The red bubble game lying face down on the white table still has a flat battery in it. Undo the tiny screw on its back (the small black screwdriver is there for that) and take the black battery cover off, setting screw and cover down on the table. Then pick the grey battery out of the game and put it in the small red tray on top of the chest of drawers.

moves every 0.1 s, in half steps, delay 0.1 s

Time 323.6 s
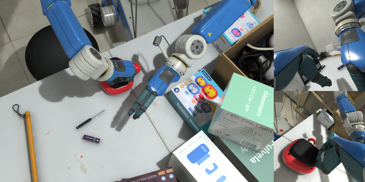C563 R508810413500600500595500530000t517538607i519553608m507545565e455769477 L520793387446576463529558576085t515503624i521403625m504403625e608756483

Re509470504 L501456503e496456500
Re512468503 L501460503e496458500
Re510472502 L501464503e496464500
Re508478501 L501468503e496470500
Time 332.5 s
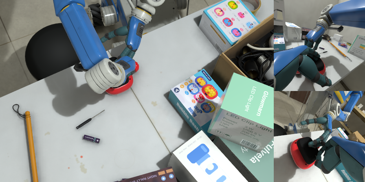C563 R509807413500600500562500578000t517540607i519551607m507543568e467752466 L498804435422557475470501595084t515503624i521403625m504405625e601773512

R491466491500506500500e480474491 L516472518e532486477
R487468485500520500500i501499500 L529456524501502498500e546486481
R482476481498532499500 L547448523495504496500m502503500e560490489
R477482479498540499500 L571444523493506492500m503505501e581486495
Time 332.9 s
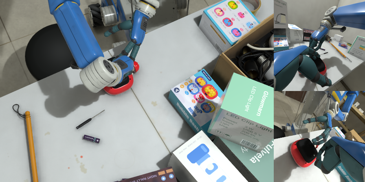C563 R507802411500600501569500573000t518539606i520551607m507544568e464748465 L503798438422558475470500595088t515503624i521403625m500398624e607771510

R478484477500542500500t500502499 L587438517489508491500m503505501e595478492
R478484477500542500500 L595436503486512487500e597470493
R478484477500542500500 L591442482481514483500
R478482477500540500500 L572452456476518480500
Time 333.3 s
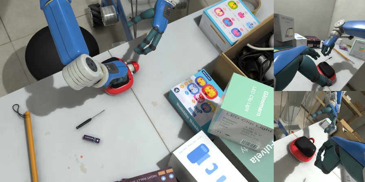C563 R502799406500600500587500550000t517539606i520551607m507544568e460748467 L520787440426562475477511597085t515503624i521403625m504403625e625768508

R478484477500540500500 L553464436475520478500
R476484476498542499500 L543472423473520477500e536430448
R476484476498542499500 L538474421473520477500
R477484479500540500500 L532478420473520477500
